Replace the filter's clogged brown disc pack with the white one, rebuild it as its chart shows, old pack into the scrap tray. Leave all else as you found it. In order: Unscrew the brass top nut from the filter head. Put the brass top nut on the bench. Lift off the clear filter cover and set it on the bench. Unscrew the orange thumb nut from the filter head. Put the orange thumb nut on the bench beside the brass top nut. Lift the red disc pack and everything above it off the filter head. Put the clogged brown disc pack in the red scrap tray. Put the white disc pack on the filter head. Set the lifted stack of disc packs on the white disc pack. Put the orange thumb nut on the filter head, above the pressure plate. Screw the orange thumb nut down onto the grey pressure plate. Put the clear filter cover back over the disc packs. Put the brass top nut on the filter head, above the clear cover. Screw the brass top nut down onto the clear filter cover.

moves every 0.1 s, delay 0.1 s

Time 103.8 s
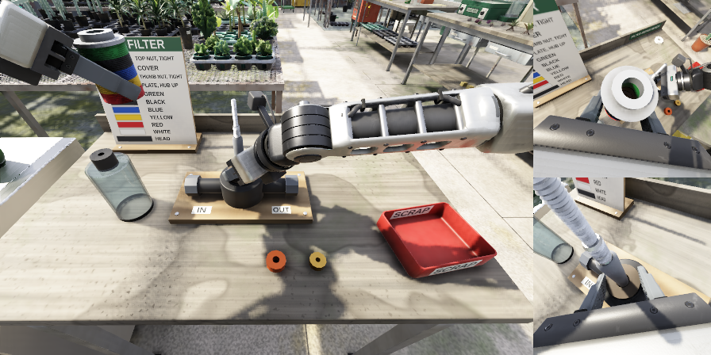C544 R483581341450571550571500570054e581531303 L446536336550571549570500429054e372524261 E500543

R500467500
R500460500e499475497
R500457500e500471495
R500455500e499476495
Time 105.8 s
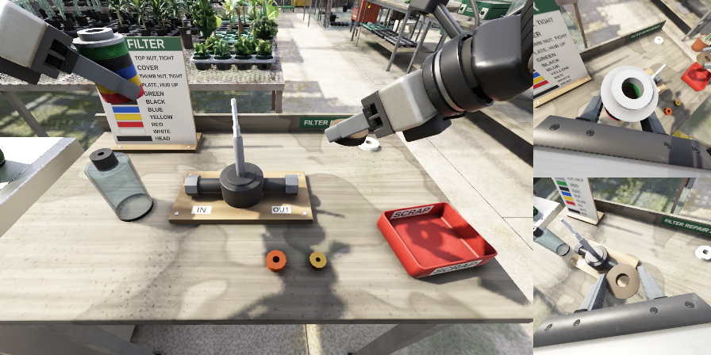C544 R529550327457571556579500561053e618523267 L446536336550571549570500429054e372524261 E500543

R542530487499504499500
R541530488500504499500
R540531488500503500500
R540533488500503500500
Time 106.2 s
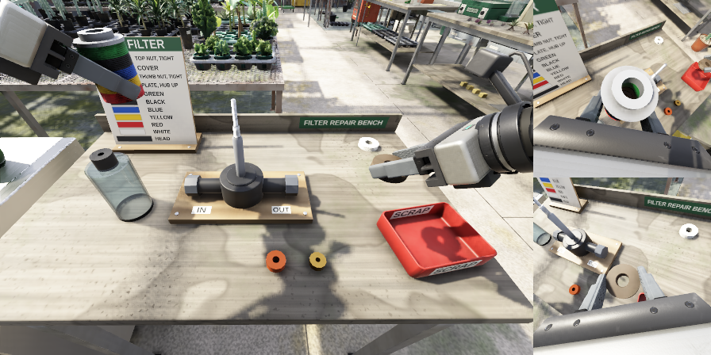C544 R548563321460571558583500556053e626532244 L446536336550571549570500429054e372524261 E500543

R539534489500504500500
R537536489500504500500
R532537490499504499500e495504468
R524538493499503499500e496503483
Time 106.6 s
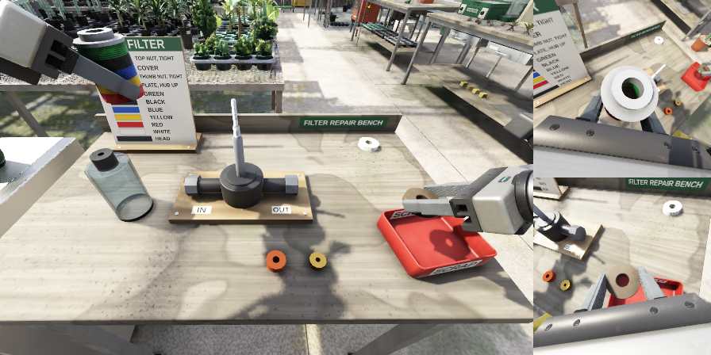C544 R565578316463570561585500552053e626536223 L446536336550571549570500429054e372524261 E500543

R514535497500502500500e499500494
R506529498e500499501
R501522499
R499515500
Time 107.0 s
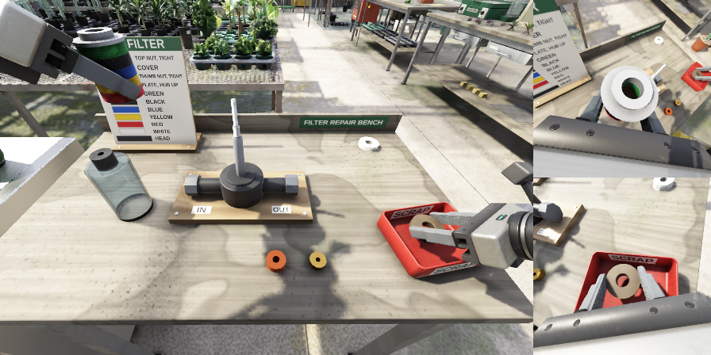C544 R572594313465571561587500549053e625536219 L446536336550571549570500429054e372524261 E500543

R500510500
R500504500
R500501500
hold
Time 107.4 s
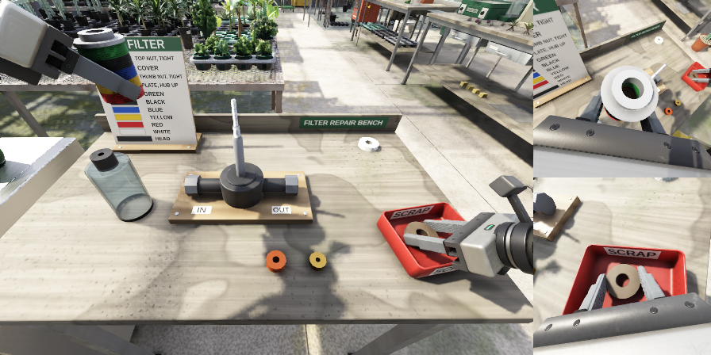C544 R572598313465571561587500549053e626536221 L446536336550571549570500429054e372524261 E500543

hold
R500501500500500500512
hold
hold
hold
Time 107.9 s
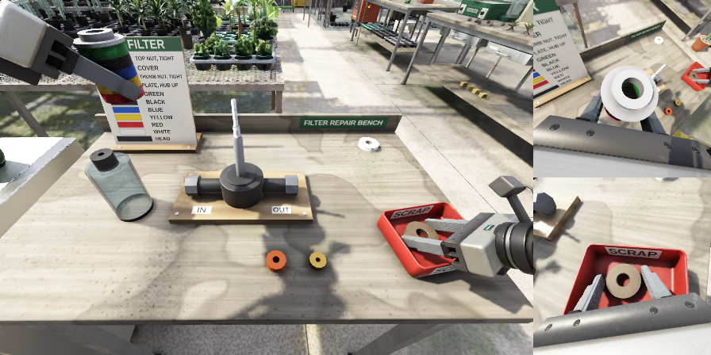C544 R572598313465571561587500549065e626536221 L446536336550571549570500429054e372524261 E500543

R500493500
R500481500
R500471504
R500466509500498500500
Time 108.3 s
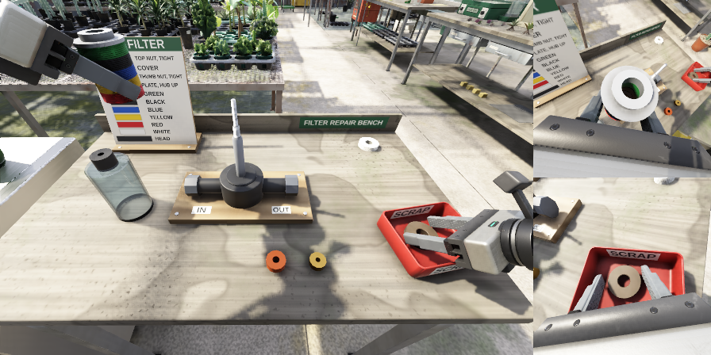C544 R572595313465571561587500549065e625536219 L446536336550571549570500429054e372524261 E500543

R500469521500497500503
R500478535500496500500
R500486546500496500500
R500491549500496500500
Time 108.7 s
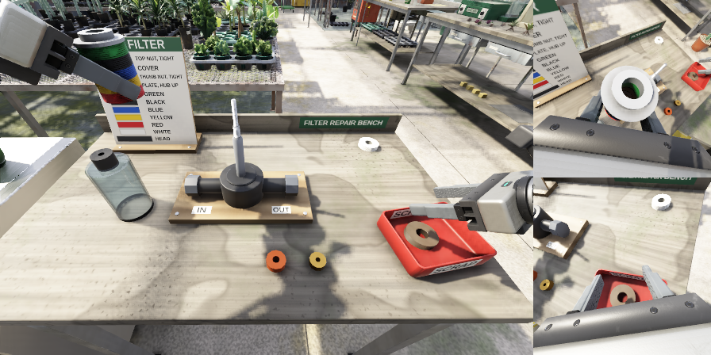C544 R572582323463571560585500553068e627536227 L446536337550571549570500429054e372524261 E500543

R500495549500496500504
R500498550500496500500
R500500550501496500500e490495546 Le500500500
R501502549501496500500
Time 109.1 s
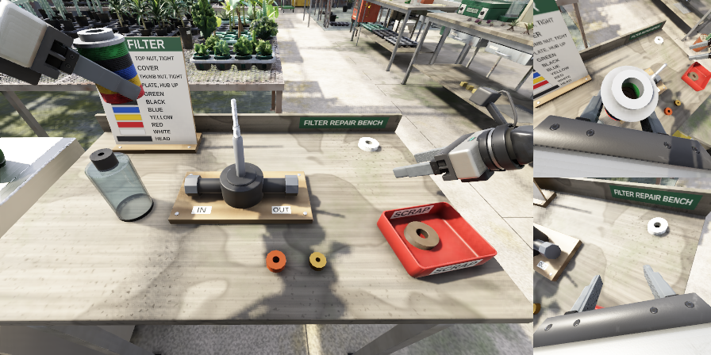C544 R572579345459571557581501558072e626535249 L446536336550571549571500429054e372524261 E500543

R502503549501496500504
R501507549500496500500
R501508549500496499500
R501511549500496499500
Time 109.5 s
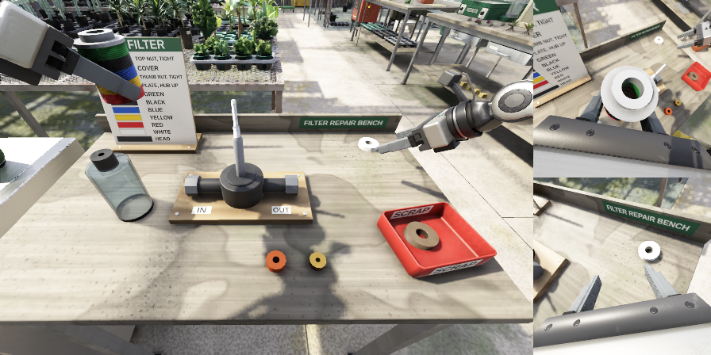C544 R572581367454571554577501564076e619535269 L446536336550571549570500429054e372524261 E500543

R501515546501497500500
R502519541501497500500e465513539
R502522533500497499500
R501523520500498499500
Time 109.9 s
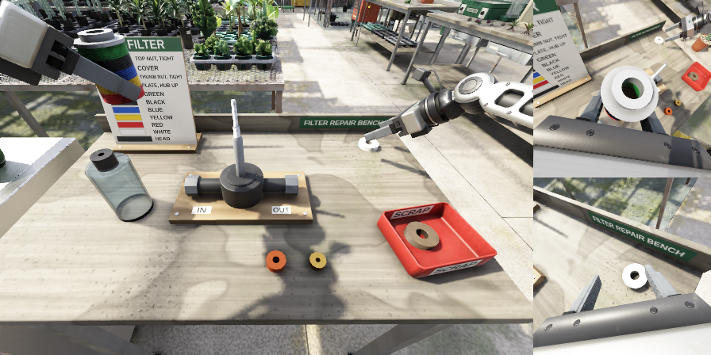C544 R572587387451571551573501569076e605540287 L446536336550571549571500429054e372524261 E500543

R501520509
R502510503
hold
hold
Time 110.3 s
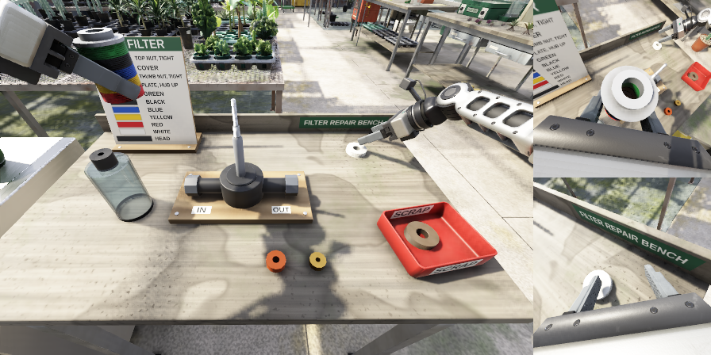C544 R572594393450571550571501570076e596544294 L446536336550571549570500429054e372524261 E500543

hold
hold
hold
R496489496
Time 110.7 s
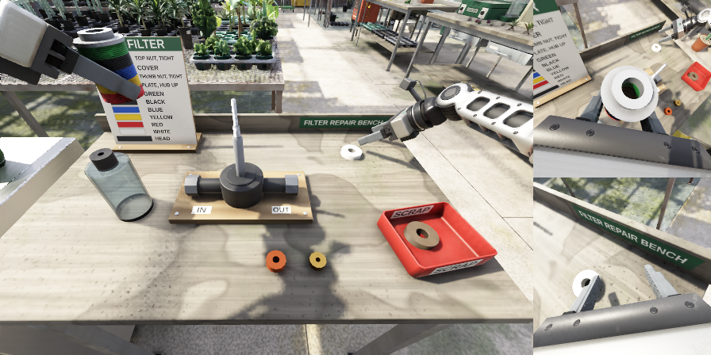C544 R573594393451571550571500570076e596544294 L446536336550571549570500429054e372524261 E500543

R489479492
R477485483
R469499476
R476512481e511497491
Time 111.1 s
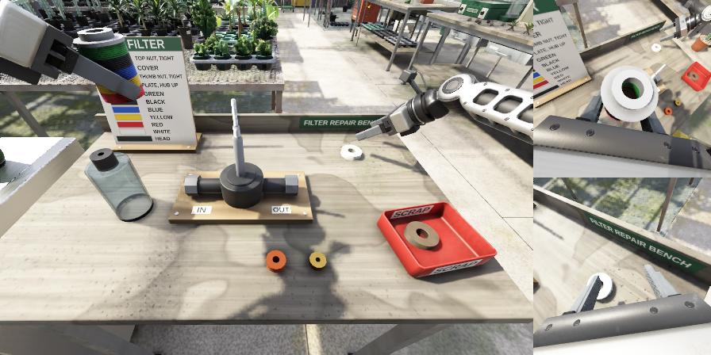C544 R567588389451571550572500570076e602541290 L446536337550571549570500429054e372524261 E500543

R488518491
R496513497
R499505499
hold
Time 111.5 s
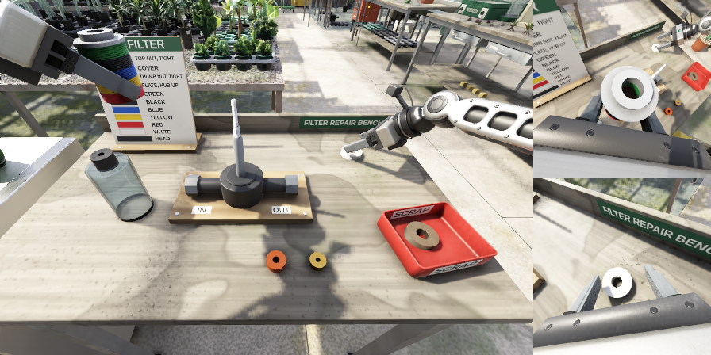C544 R560594384451571550572500570076e605541287 L446536336550571549570500429054e372524261 E500543

hold
hold
R496492498
R493487496
R493497496
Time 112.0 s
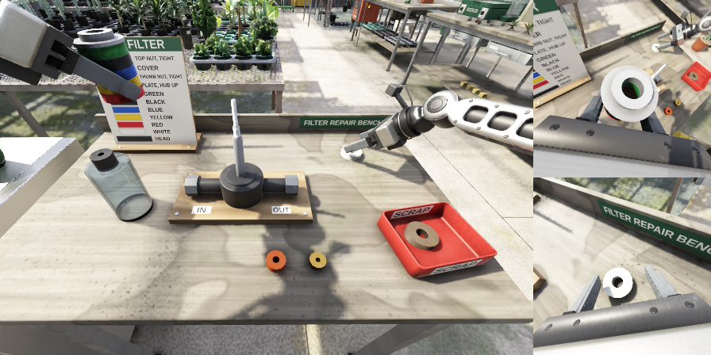C544 R560593383451571550572500570076e605540287 L446536336550571549570500429054e372524261 E500543

R495511497
R497511498
hold
hold
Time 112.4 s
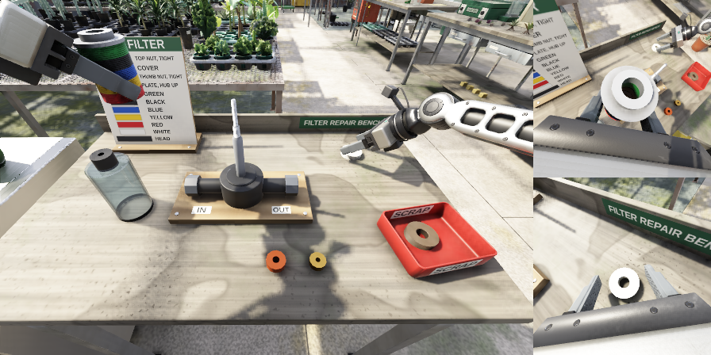C544 R557594382451571550571500570076e605541287 L446536336550571549570500429054e372524261 E500543

hold
hold
R500505500
R500511500
R500513500
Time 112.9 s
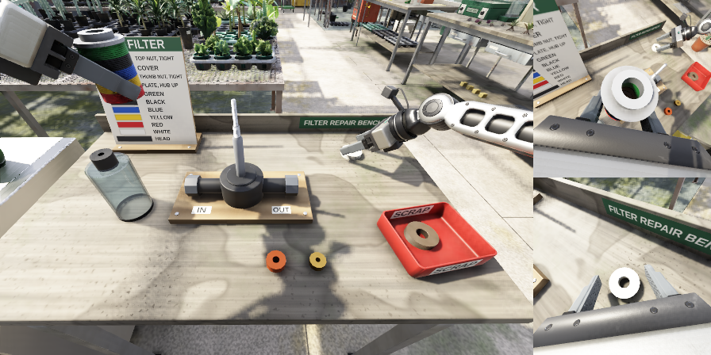C544 R557595382451571550571500570076e605541287 L446536336550571549570500429054e372524261 E500543

R500510500
R500505500
hold
hold
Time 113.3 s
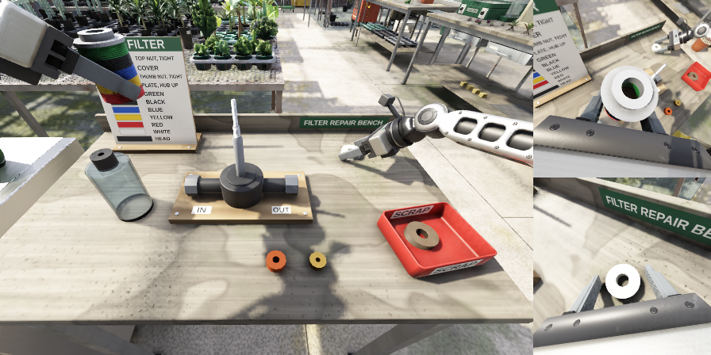C544 R557599382451571550571500570076e605543287 L446536336550571549570500429054e372524261 E500543

R500500500500500500472
hold
hold
hold
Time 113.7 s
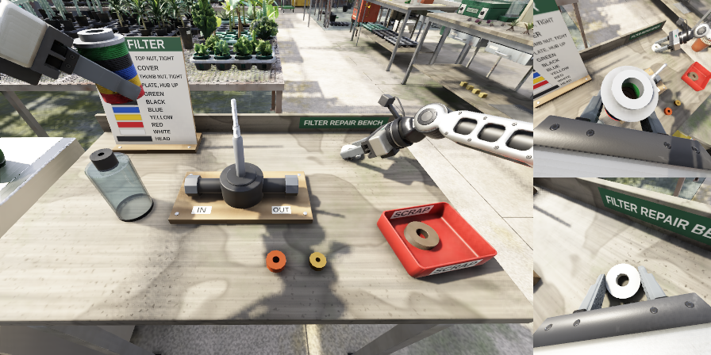C544 R557599382451571550571500570055e605543287 L446536336550571549570500429054e372524261 E500543

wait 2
R499486499500500500490
R495472497e505483497
R486462492e506476496
R477459487e505475496 Le500500500
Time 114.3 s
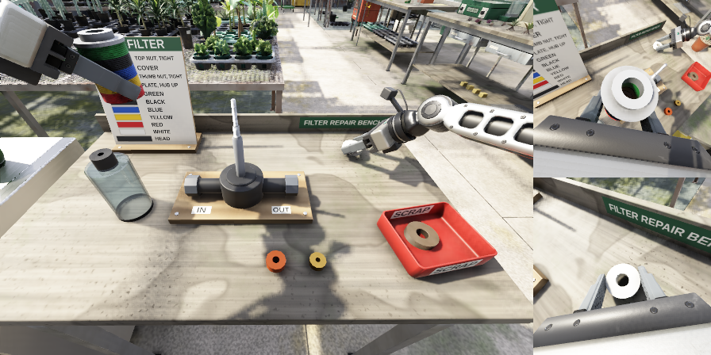C544 R556593381451571550572500570055e606540286 L446536336550571549570500429054e372524261 E500543

R472458484e503475497
R469461483e502477496
R467462482e498478500
R466463481e496479501
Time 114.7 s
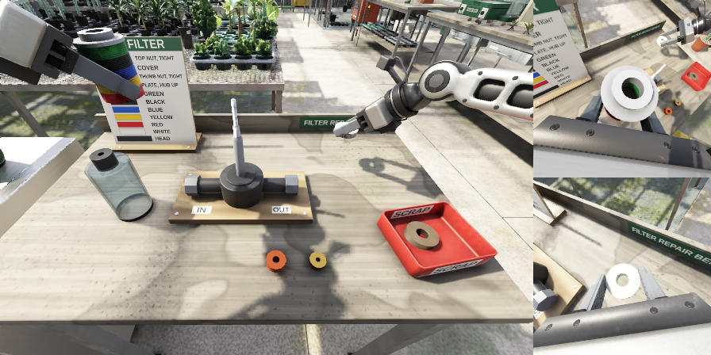C544 R545575375451571551572500570055e607529285 L446536337550571549570500429054e372524261 E500543

R465465481e495480501
R465466481e492479503
R464466480e490477503
R463467479e488478504
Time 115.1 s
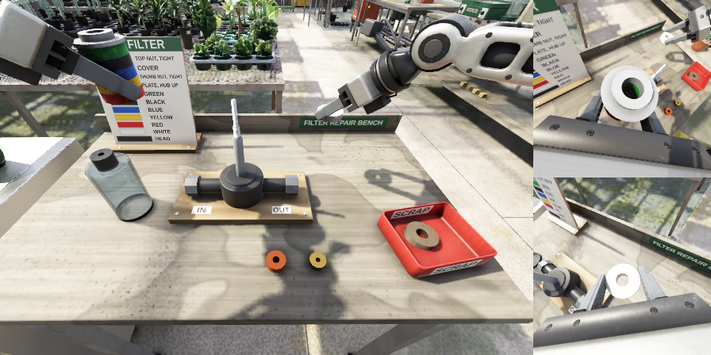C544 R529560367451571550572500570055e605520285 L446536336550571549570500429054e372524261 E500543

R463468479e486479505
R463469480e483477505
R462470479e481477505
R461472478e478477505
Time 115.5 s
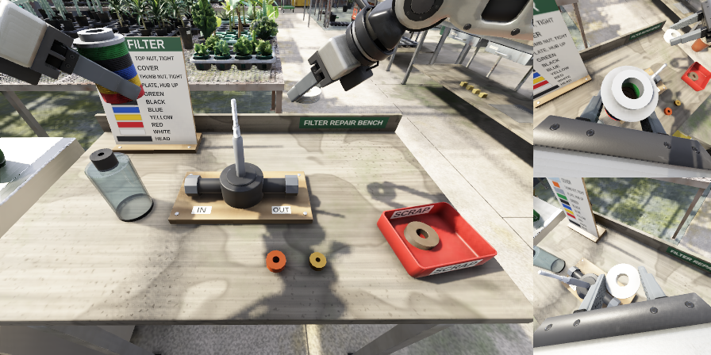C544 R513545358451571551572500570055e598509287 L446536337550571549570500429054e372524261 E500543

R460474478e476477505
R459477477e473478505
R458485477e472481505
R461496478500499500500e473485505
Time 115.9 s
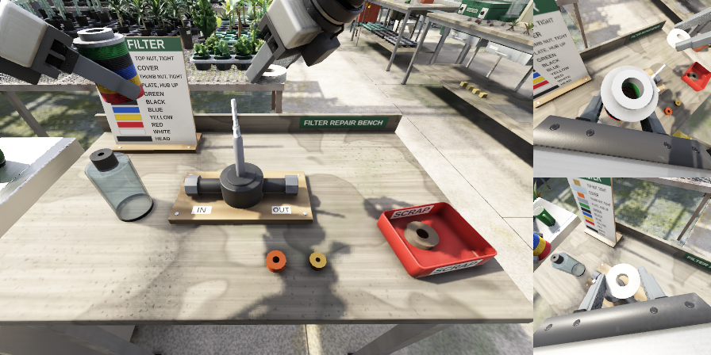C544 R495534348451571550572500570055e587499290 L446536337550571549570500429054e372524261 E500543

R474509485
R488517493
R496513498
hold
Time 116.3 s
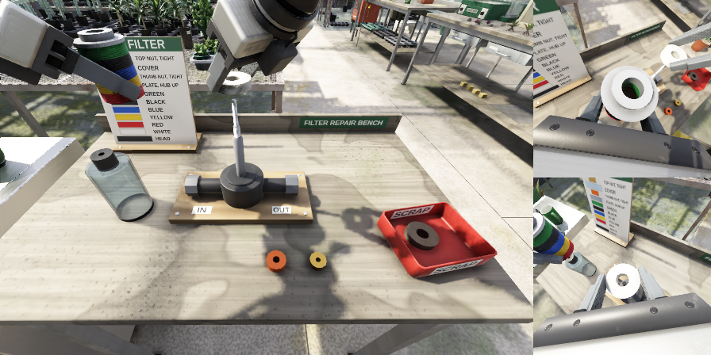C544 R483536341451571550571500570055e579495292 L446536337550571549570500429054e372524261 E500543

hold
hold
R501500500
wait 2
R500507500
